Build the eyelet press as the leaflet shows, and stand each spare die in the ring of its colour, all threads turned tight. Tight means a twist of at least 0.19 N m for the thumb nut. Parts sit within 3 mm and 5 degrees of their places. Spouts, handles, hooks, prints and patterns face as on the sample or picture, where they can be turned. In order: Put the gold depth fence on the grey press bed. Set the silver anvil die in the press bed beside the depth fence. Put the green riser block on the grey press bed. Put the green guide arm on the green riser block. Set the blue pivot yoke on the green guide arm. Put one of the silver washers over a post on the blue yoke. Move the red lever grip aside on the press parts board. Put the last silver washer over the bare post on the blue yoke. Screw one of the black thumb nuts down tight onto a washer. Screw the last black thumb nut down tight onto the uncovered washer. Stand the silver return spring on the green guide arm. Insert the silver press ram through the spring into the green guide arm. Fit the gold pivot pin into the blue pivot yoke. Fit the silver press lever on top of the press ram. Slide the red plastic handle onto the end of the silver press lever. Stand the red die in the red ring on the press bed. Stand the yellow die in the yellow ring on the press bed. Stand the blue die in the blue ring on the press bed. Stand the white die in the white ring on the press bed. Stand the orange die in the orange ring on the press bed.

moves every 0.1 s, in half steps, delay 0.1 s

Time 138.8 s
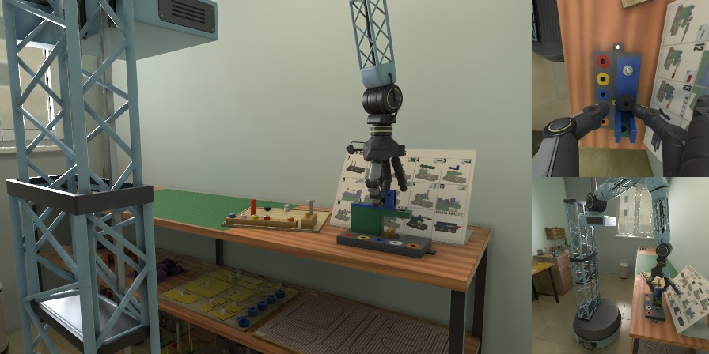C507 R583548515500600500558500582035t500469676i530623659m500529678r470625657e547370496

R473500541
R461498540
R463500540
R460502501t500506499
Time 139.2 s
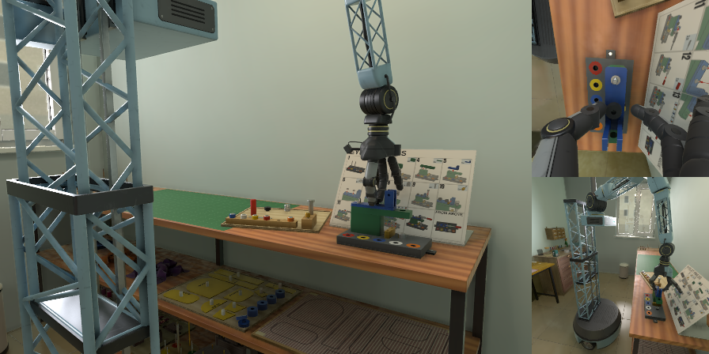C507 R579548522500600500558500582040t500465677i530623659m500528678r470625657e545370502

R459500455t500504499
R488498446t500501500
R526498465
R545500477
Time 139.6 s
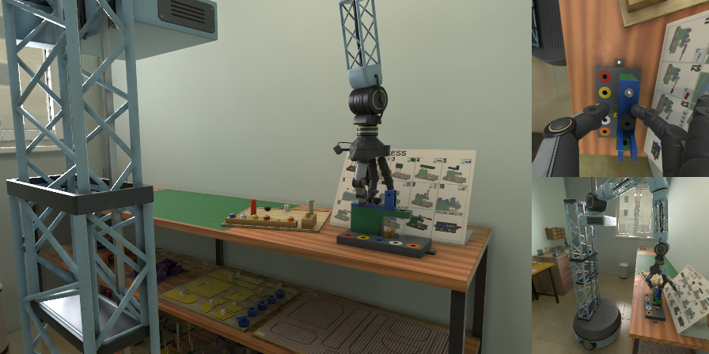C507 R573548518500600500558500582035t500470676i530623659m500528678r470625657e544367501

R547500475
R541500495
R533500526m500496499
R503500543m500499500
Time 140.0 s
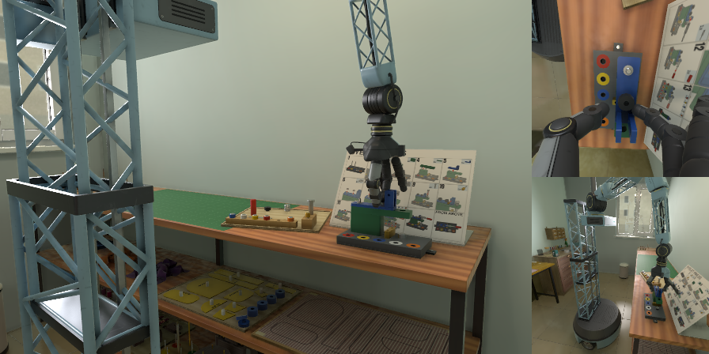C507 R583548515500600500558500582036t500469676i530623659m500529678r470625657e547370496

R473500541
R461500540t500501499
R463500540t500504499
R460500501t500506499
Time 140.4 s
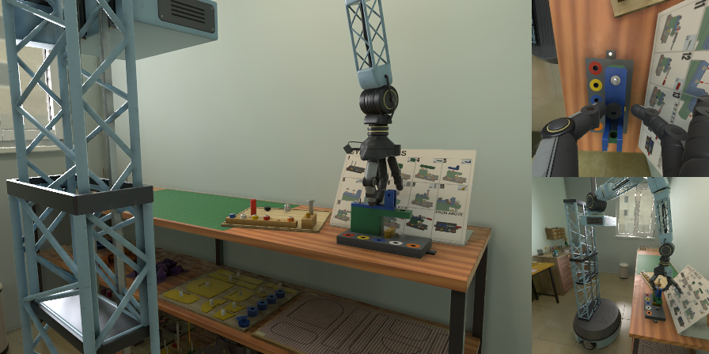C507 R579548522500600500558500581040t500465677i530623659m500528678r470625657e545370502

R457500457t500504499
R469498452t500501500
R488498478
hold
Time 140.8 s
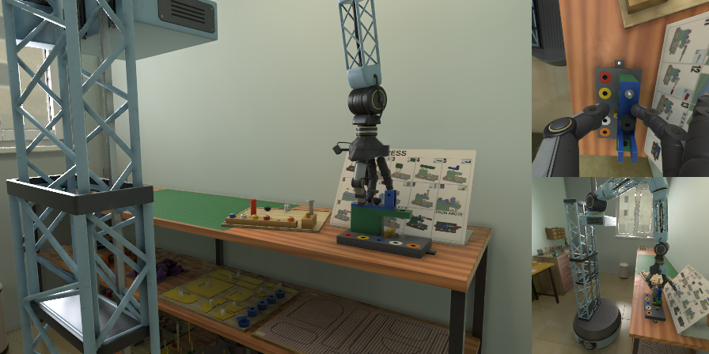C507 R571547518500600500558500581035t500470676i530623659m500528678r470625657e544367502

hold
R519500492
R538500482
R547500477
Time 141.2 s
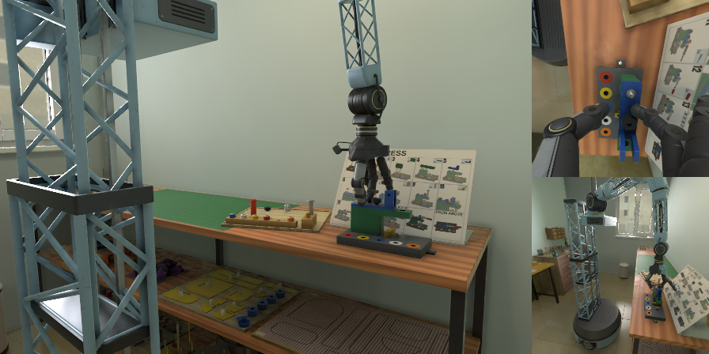C507 R573548517500600500558500582036t500470676i530623659m500529679r470625657e545368500

R549500476m500498499
R543500497m500496499
R531500526m500496499
R501500542m500499500
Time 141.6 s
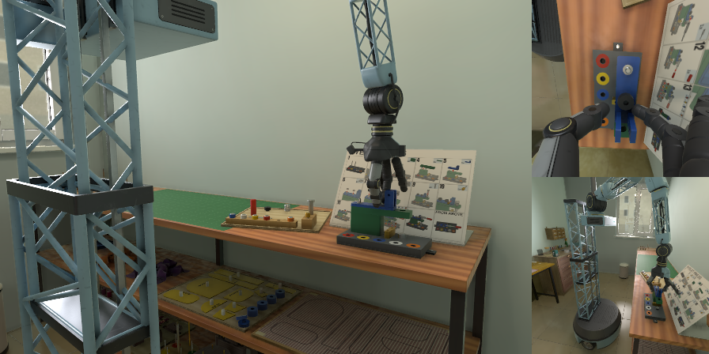C507 R582548515500600500558500582036t500470676i530623659m500529678r470625657e547369496

R473500539
R461498540
R463500540
R459502503t500506498
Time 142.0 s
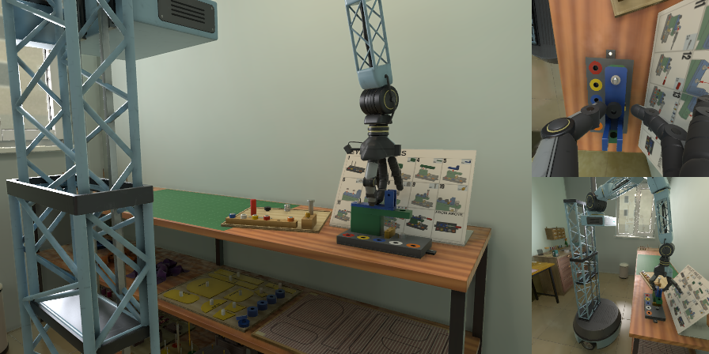C507 R579548522500600500558500581040t500465677i530623659m500528678r470625657e545370502

R459500455
R488498444t500501500
R526498465
R545500479
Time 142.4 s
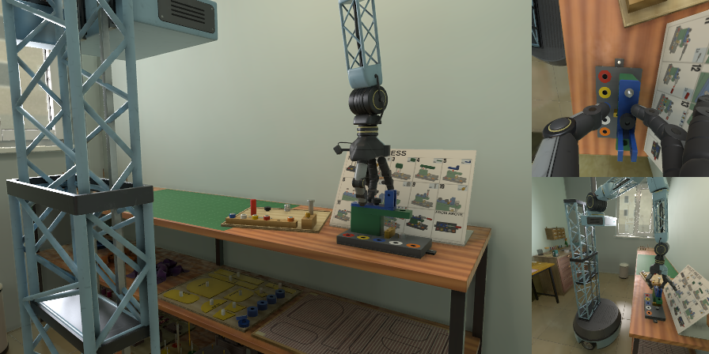C507 R574548517500600500558500582036t500470676i530623659m500530678r470625657e545368500

R547502477
R541500495
R533498526m500496499
R503500543m500499500
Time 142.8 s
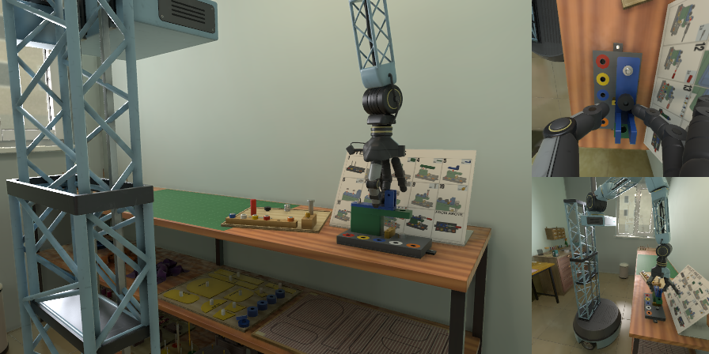C507 R583548515500600500558500582036t500469676i530623659m500529678r470625657e547370496

R473502541
R461500540
R461500540t500504499
R457500503t500506499
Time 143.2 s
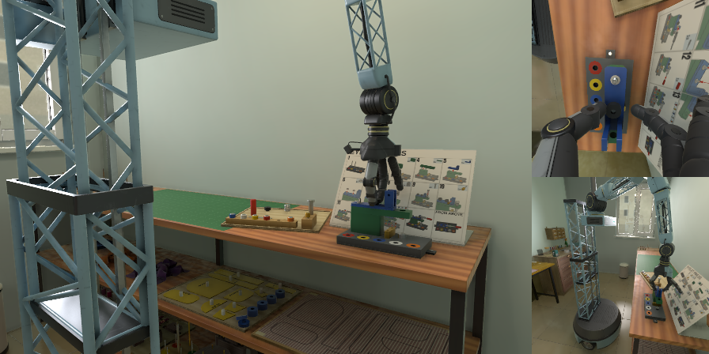C507 R578548523500600500558500582040t500465677i530623659m500528678r470625657e544369504

R459500457t500504499
R490498446t500501500
R527498463
R545500477
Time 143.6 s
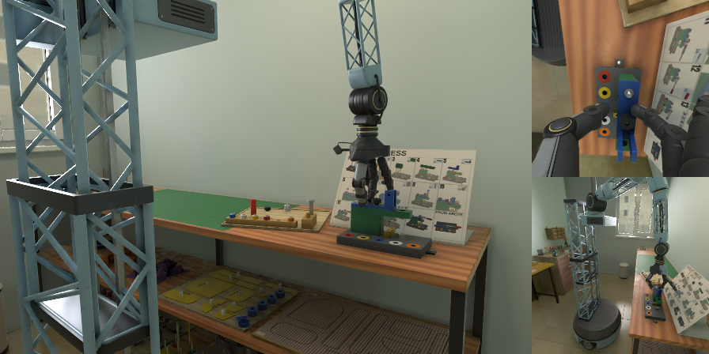C507 R573548518500600500558500582035t500470676i530623659m500528678r470625657e544367501

R549500476m500498499
R547500493
R535500526m500497499
R503500543m500499500
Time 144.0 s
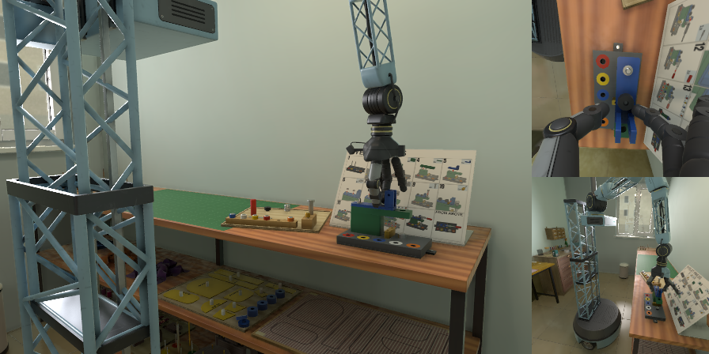C507 R582548514500600500558500582036t500469676i530623659m500529678r470625657e547369495

R471500541
R459500539
R457500543t500504499
R455500509t500506498
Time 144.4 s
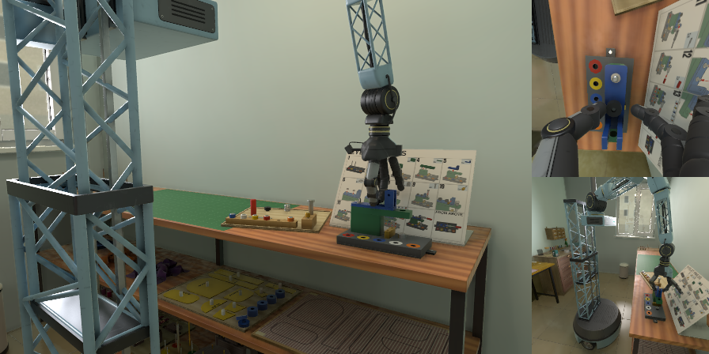C507 R579548523500600500558500582039t500465677i530623659m500528678r470625657e544370503

R459500459
R491500443t500501499
R527498461
R545500477t500499500
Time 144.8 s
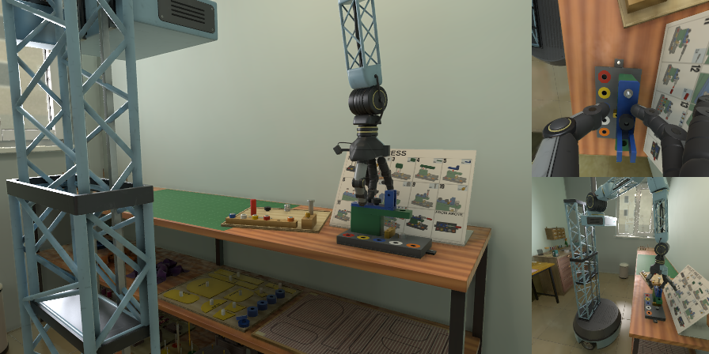C507 R573548517500600500558500582035t500470675i530623659m500529678r470625657e545368500

R553500476
R556500486
R540500519
R503500541
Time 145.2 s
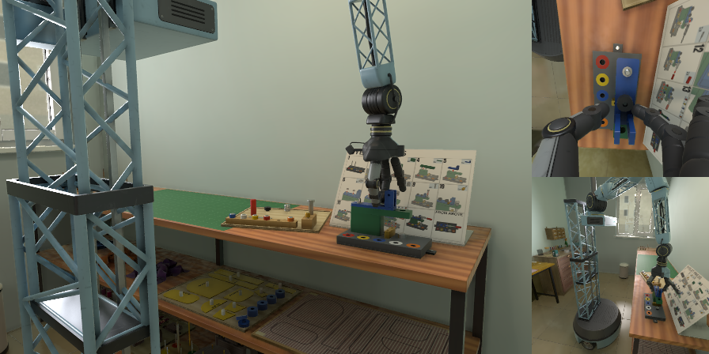C507 R582548515500600500558500582036t500469675i530623659m500529678r470625657e547370495

R471500545
R459500539
R454502547t500503500
R476498515t500505500
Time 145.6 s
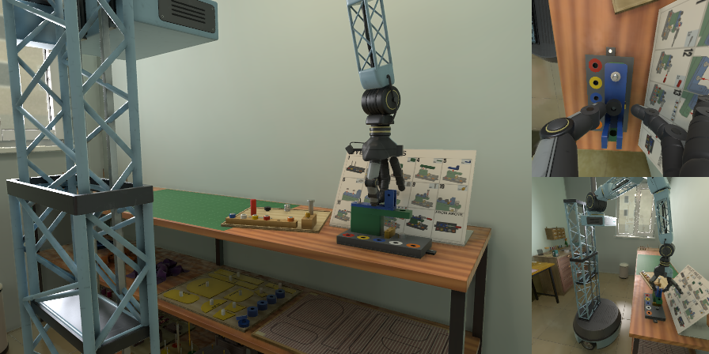C507 R579548522500600500558500582040t500465676i530623659m500528678r470625657e544370503

R493500473500496500500t500505500
R512500453500468502500t500502500
R518500466500438502500
R512500487500420500500t500499500
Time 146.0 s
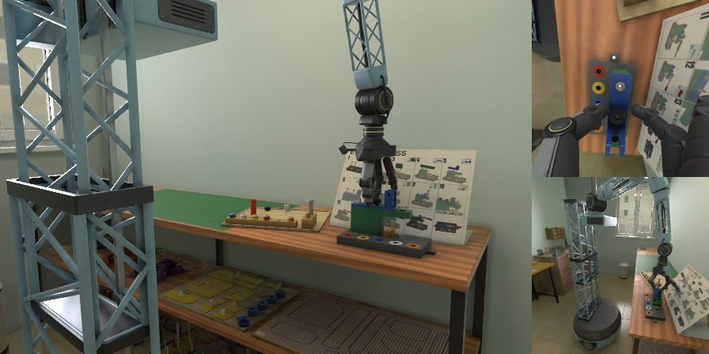C507 R578548520500600500550500587035t500470676i530623659m500528678r470625657e546369500

R502500498500422500500
R500500498500450500500
hold
R500500500500498500500
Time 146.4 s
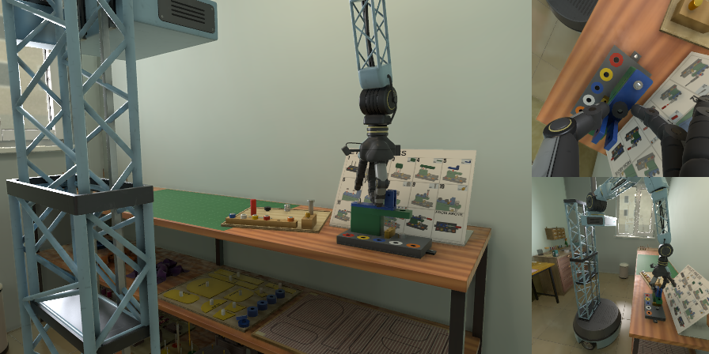C507 R579548518500600500502500600035t500469676i530623659m500528678r470625657e548370493

hold
hold
Rt500502500i500502498m500498500
Rt500506500m500495500
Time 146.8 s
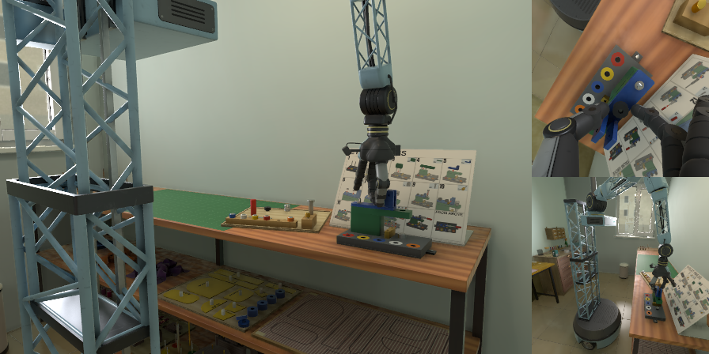C507 R579548518500600500501500600035t500469676i530623659m500528678r470625657e548370492

Rm500495500
Rt500505500m500495500
Rt500506500m500495500
Rt500505500m500499500
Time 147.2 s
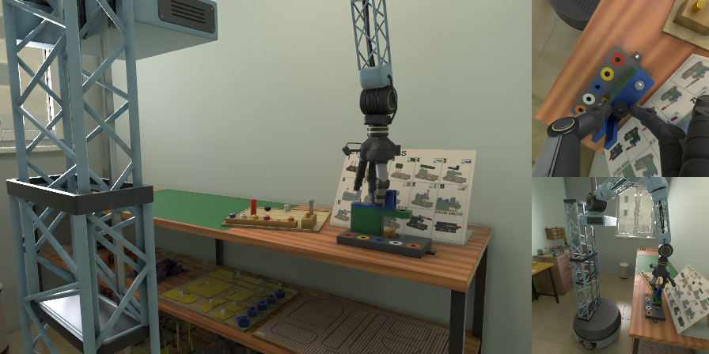C507 R579548518500600500501500600026t500474676i530622659m500524678r470625657e548370492

Rt500502500
Rt500511496i500501499m500482493r500497503
Rt500522490i500497502m500464483r500495505
Rt500531484i500493505m500453473r500493506
Ri500492506r500492506
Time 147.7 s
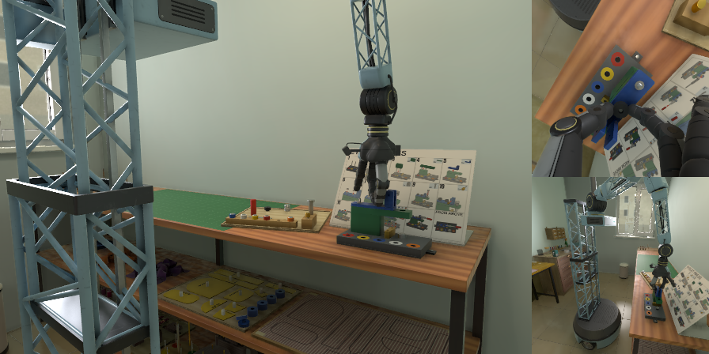C507 R579548518500600500501500600019t500478676i530618663m500521678r470622660e548370492

Ri500495504r500492506
Ri500498501r500492506
Rr500492505
Ri500499500r500492505
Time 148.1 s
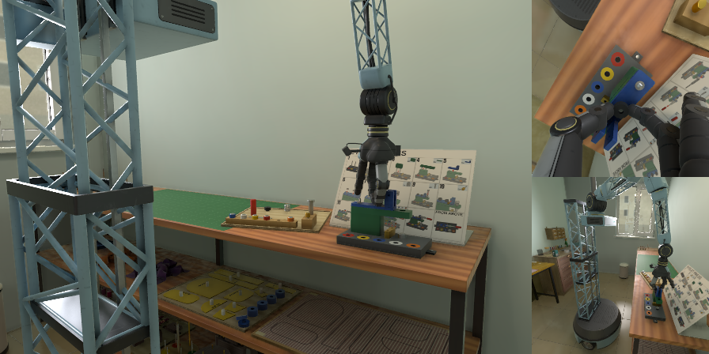C507 R579548518500600500501500600018t500479675i530609670m500521677r470612667e549370492

Ri500495503r500492505
Ri500493504r500492505
Ri500493504r500492505
R500496500
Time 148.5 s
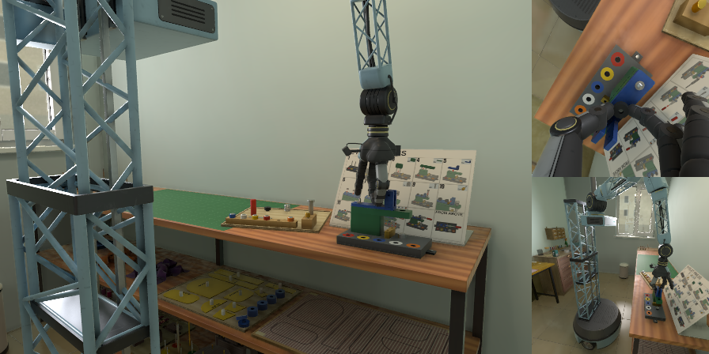C507 R579548518500600500501500600018t500479675i530604672m500521677r470602673e549370492

Ri500496502r500497501
hold
hold
R500496500500518500500i500497501r500497501
R500496500500534500500
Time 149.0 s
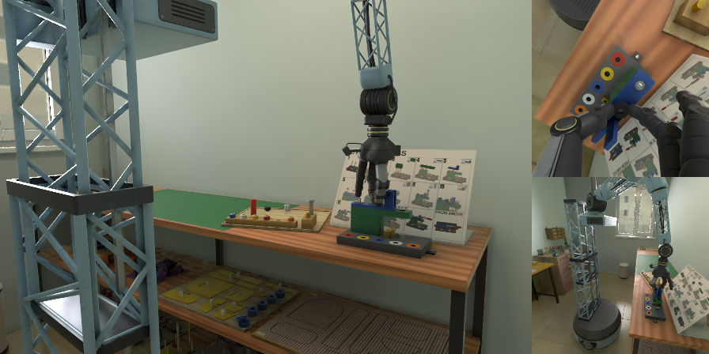C507 R579548518500600500501500600018t500479675i530599675m500521677r470598675e549370492

R500496500498542500500
R500496500498542500500i500497501m500454474
R500496500500534500500
R500500500500498500500
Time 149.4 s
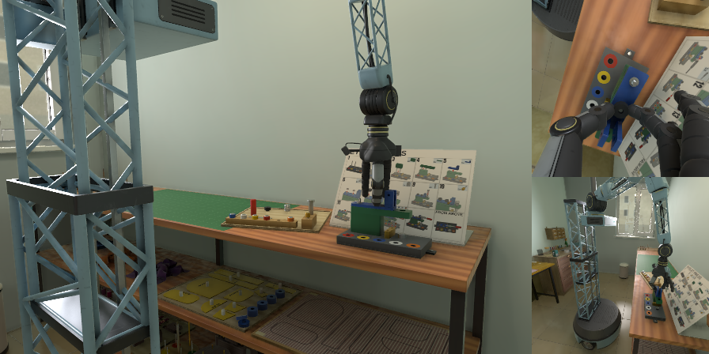C507 R579548518500600500530500595019t500478675i530595676m500521678r470595676e547370495

hold
hold
hold
hold
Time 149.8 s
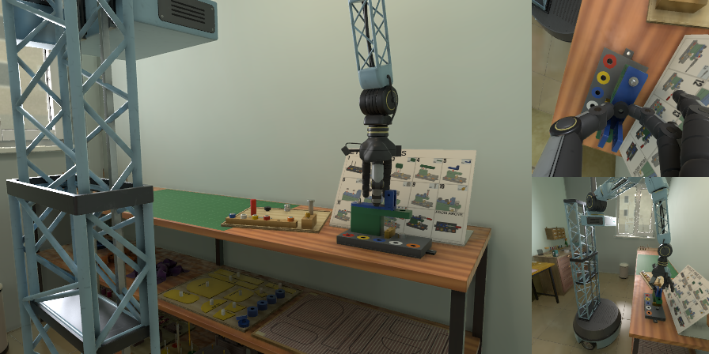C507 R579548518500600500526500597018t500479675i530594676m500521677r470595676e548370495

R500498500t500527487m500458477
Rt500513495m500480492
Rt500499500m500499500
Rm500501500
R500498500
Rt500500499
Rt500499500m500501500
Rt500495500i500506497m500505500r500505497
Rt500493500i500516491m500506500r500516491
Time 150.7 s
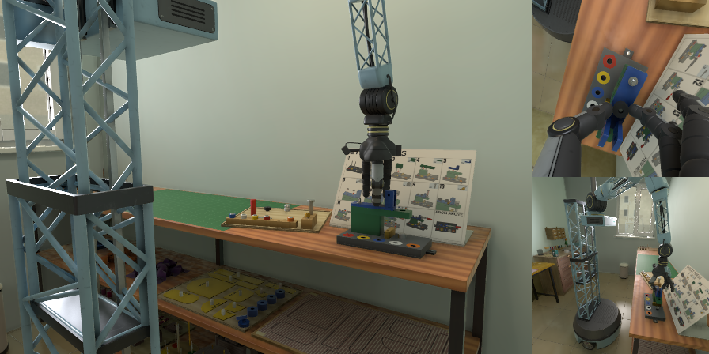C507 R579548518500600500526500597026t500475676i530595676m500525678r470595676e547370495

Ri500517491r500520488
R498498500t500497500i500516490m500502500r500519488
R498490500i500513491r500515489
R498480500i500512491r500510492
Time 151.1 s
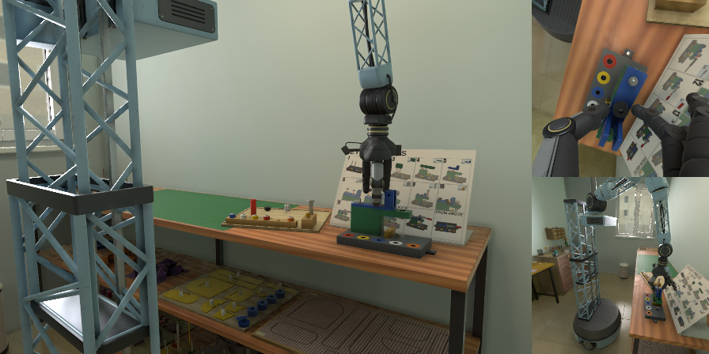C507 R579548518500600500526500597036t500469676i530613666m500529678r470616664e547369495

R493462507i500509493r500506495
R485444520t500497500m500502500r500504497
R471428541500498500500t500496500i500503498m500503500
R455422557
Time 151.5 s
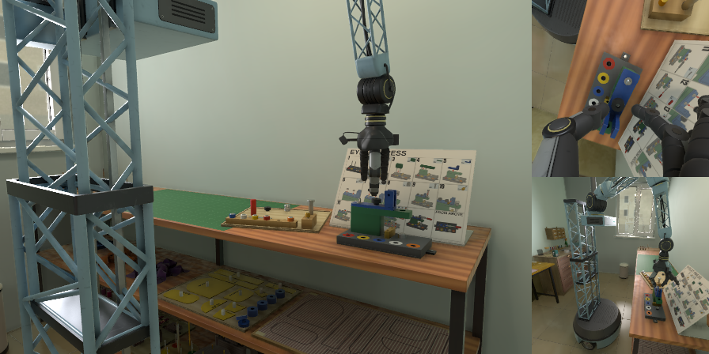C507 R577539521500600500526500597038t500468676i530623658m500530678r470625657e545362496

R443422574500496500500t500498500
R435428587
R430444594502496500500i500502498
R426460598502496502500
